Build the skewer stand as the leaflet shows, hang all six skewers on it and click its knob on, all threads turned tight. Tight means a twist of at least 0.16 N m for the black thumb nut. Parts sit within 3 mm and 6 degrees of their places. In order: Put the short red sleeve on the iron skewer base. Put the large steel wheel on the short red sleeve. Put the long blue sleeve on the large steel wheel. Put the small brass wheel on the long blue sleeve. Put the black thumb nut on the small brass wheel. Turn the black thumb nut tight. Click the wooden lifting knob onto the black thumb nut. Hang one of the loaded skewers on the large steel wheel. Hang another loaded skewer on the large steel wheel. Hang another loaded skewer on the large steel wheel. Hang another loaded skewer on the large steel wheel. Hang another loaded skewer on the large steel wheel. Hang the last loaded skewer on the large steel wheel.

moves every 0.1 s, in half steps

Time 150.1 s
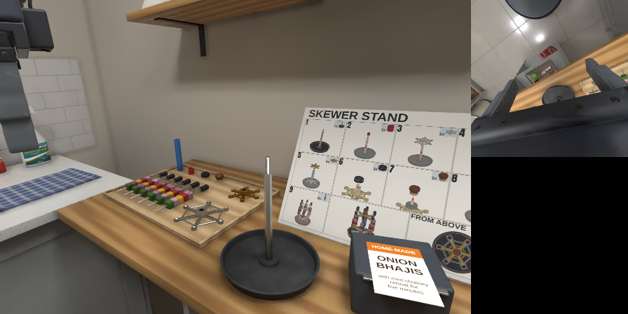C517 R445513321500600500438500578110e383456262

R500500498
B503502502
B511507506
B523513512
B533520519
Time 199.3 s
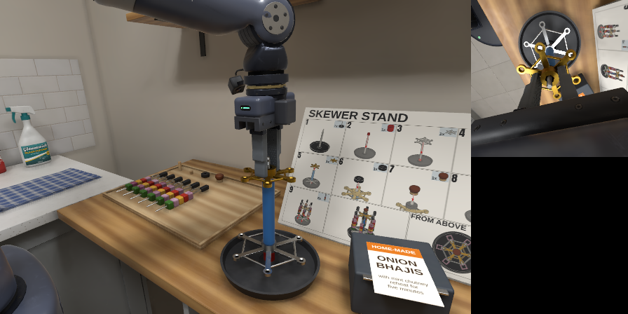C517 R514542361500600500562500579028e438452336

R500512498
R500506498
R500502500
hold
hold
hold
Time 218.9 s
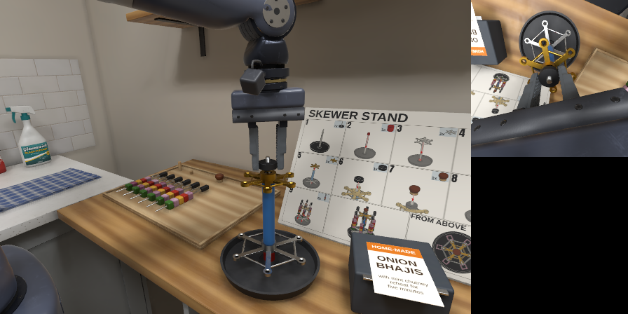C517 R514539361500600501401500511030e437451336

R498498498500594500500
R498498498500594500500
R498498498500596500500
R498498500500594500500
R498498500500596500500
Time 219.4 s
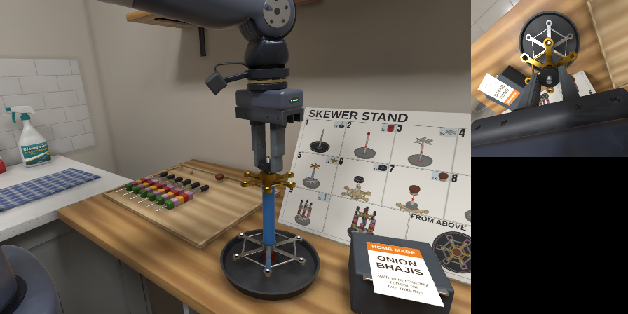C517 R514539360500600500447500585030e437451336

R498500500500594500500
R498500500500592500500
R498500500500594500500
R498498500500596500500
R498498500500596500500
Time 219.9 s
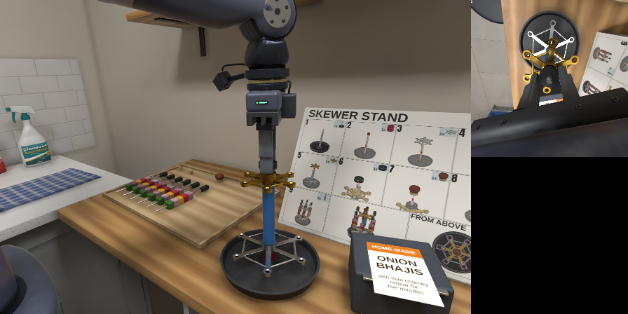C517 R514539360500600500533500595030e437452336

R498498500500594500500
R498498500500594500500
R498498500500594500500
R498498500500594500500
R498498502500596500500
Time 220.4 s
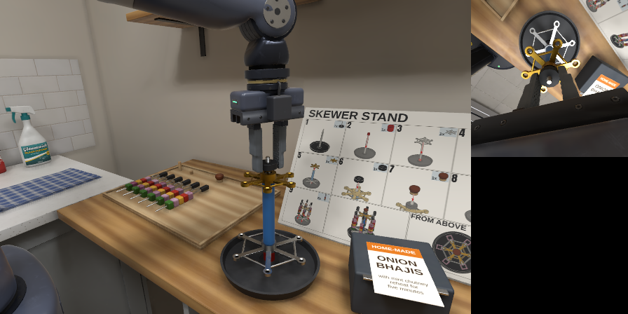C517 R514539360500600500594500534030e437452336

R498498502500594500500
R498498502500594500500
R500500500500596500500
R500500500500594500500
R500500500500594500500
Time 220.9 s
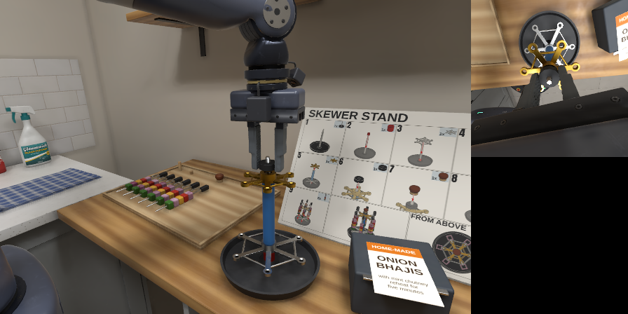C517 R514539360500600500585500448030e437452336

R500498500500594500500
R500498500500586500500
R500498500500554500500
R500498500500520500510
R500498500500504500508
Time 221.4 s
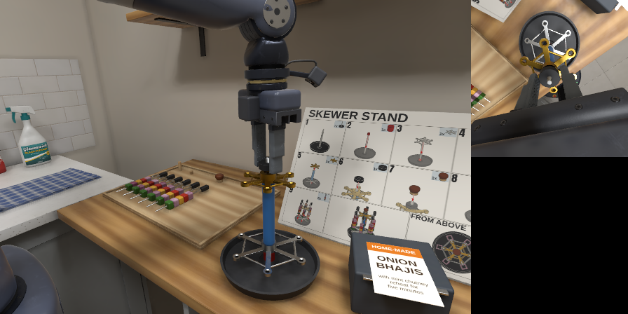C517 R514539360500600500548500412038e437452336

hold
hold
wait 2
R498500500500478500508
R498500500500440500500
R500500498500414500500
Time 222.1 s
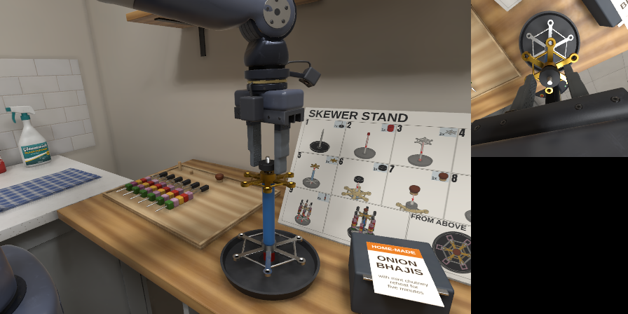C517 R514539360500600500572500430046e437452336

R500500498500406500500
R498498500500406500500
R498498500500408500500
R498498498500406500500
R498500498500404500500
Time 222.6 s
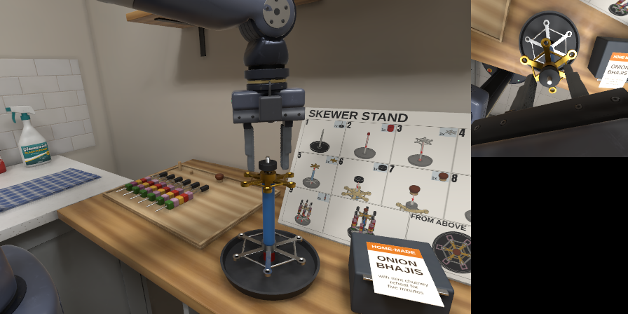C517 R514539360500600500600500503046e437452336

R498500500500406500500
R500500500500408500500
R500498500500406500500
R500498498500406502500
R498498500500406502500
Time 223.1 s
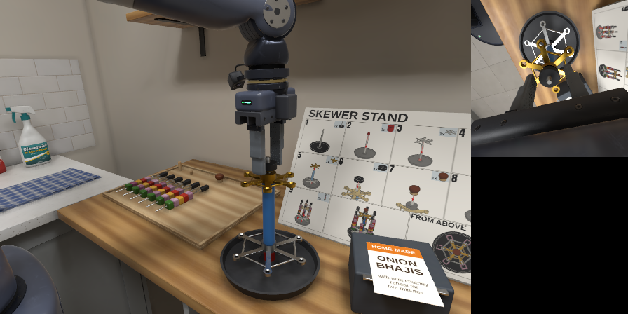C517 R514539360500600500553500585046e437452336

R498500500500404500500
R498500500500406500500
R498500498500406500500
R500500498500406500500
R500498500500406500500
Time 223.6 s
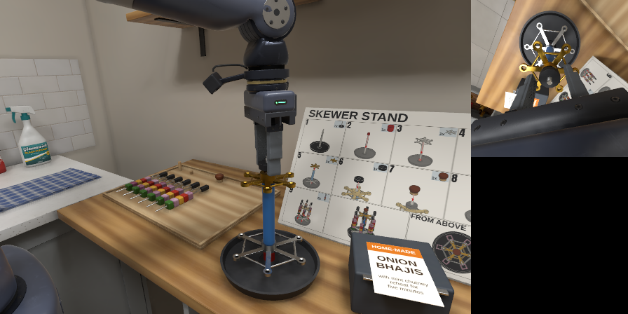C517 R514539360500600500475500597046e437452336

R498498500500406500500
R498500500500404500500
R498500498500406500500
R500498498500406500500
R500498500500406500500
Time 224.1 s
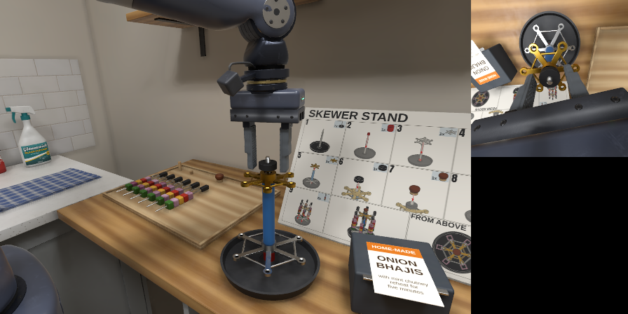C517 R514539360500600500406500533046e437451336

R498500500500404500500
R498500500498404500500
R498498498498406500500
R498498500500406500500
R500500500500406500500
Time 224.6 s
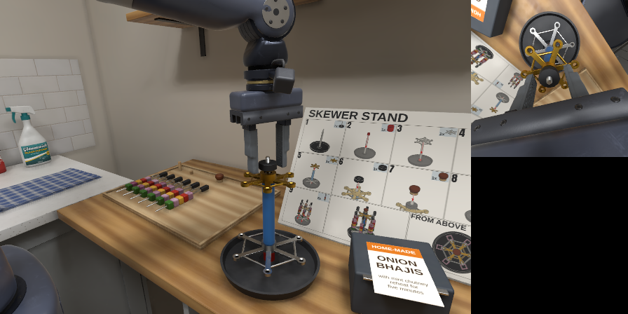C517 R514539360500600500415500447046e437451336

R500500498500406500500
R498498498500406500500
R498498500500406500500
R498500500500408500500
R500500500500420500478
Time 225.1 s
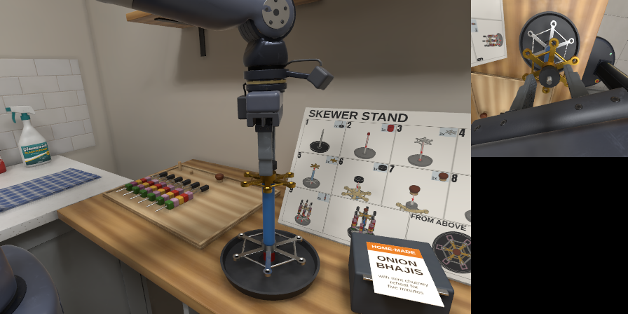C517 R514539360500600500487500401046e437451336

R500498498500456500500
hold
hold
hold
hold
R498500500500516500500
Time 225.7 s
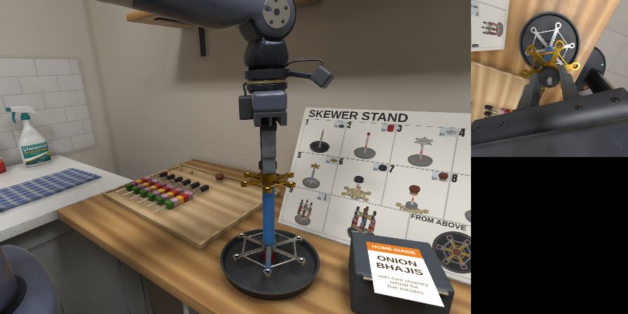C517 R514539360500600500497500400030e437452336

R498500500500552500490
R498500500500582500500
R498500500500592500500
R498500500500594500500
R498500500500594500500
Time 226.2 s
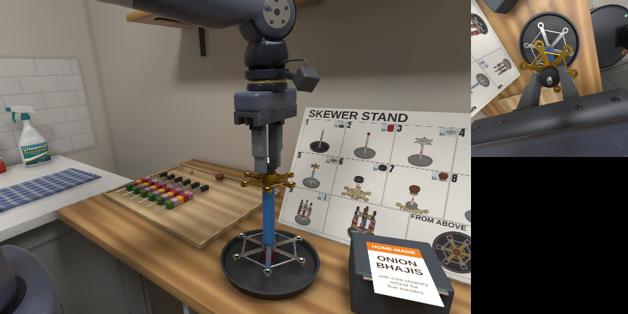C517 R514539360500600500434500424030e437452336

R498500500500594500500
R498500500500594500500
R498500500500596500500
R498500500500594500500
R500500500500594498500
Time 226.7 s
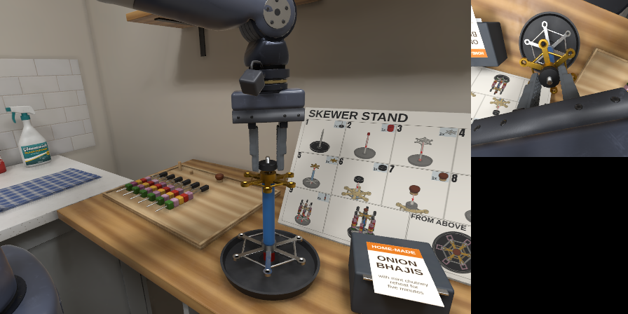C517 R514539360500600500400500504030e437452336

R500500500500594498500
R500500500500594500500
R500500500500594500500
R500500500500594498500
R500500500500594500500
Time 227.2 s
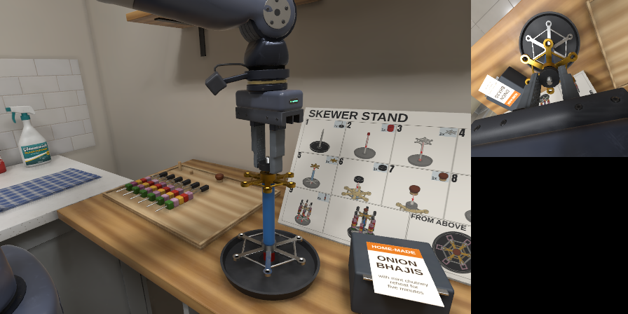C517 R514539360500600500448499585030e437452336

R500500498500596500500
R500500498500594498500
R500500498500594500500
R500500498500594500500
R500500498500594498500
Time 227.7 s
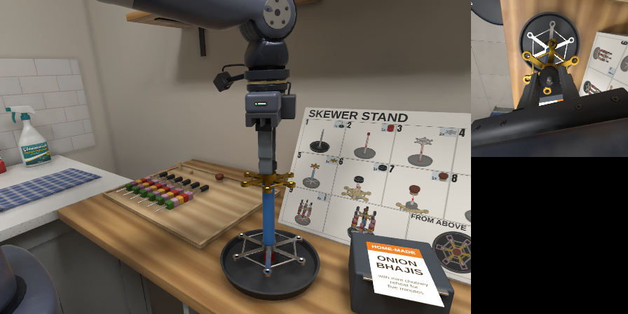C517 R514539360500600501534499594030e437452336

R500500498500594500500
R500500498500594500500
R500500498498594500500
R500500498498594500500
R498500498500594500500
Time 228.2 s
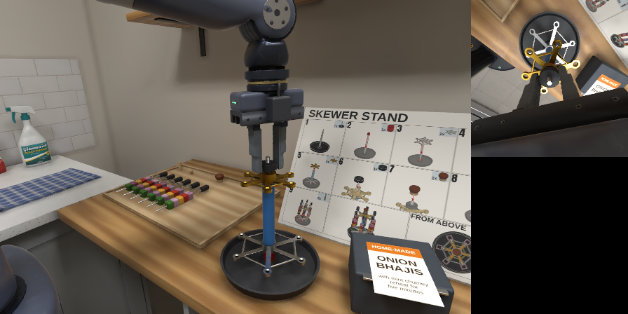C517 R514539360500600501595500532030e437452336

R498498498500594500500
R498500498500594500500
R498498498500594500500
R498498498500594500500
R498498498500594498500
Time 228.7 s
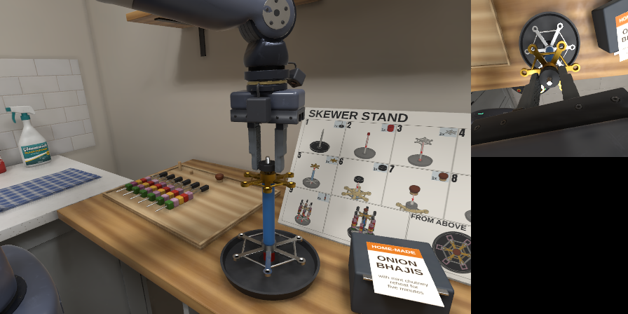C517 R514539360500600501589500455030e437451336

R498498498500596500500
R498498498500586500500
R498498498500552500500
R498498500500518500510
R498498500500502500507
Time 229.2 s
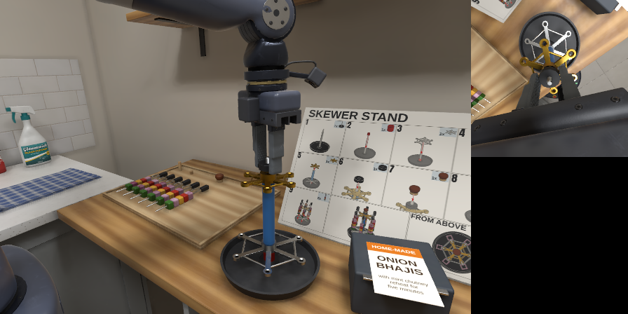C517 R514539360500600500549500413036e437451336

hold
hold
R500500498
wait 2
R498500500500500500508
R498500500500476500500
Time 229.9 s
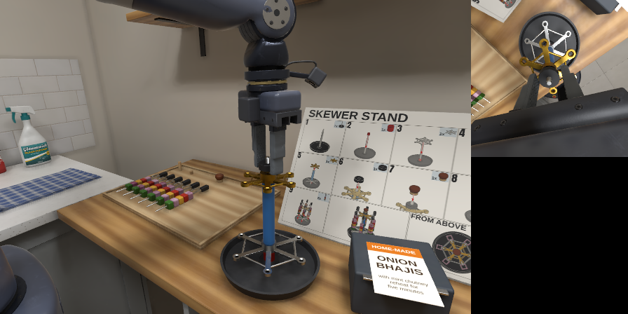C517 R514540360500600501549500413038e437452336

R498498500500436500500
R500498500498412500500
R500498500498406500500
R498500500500406500500
R498500498500406500500
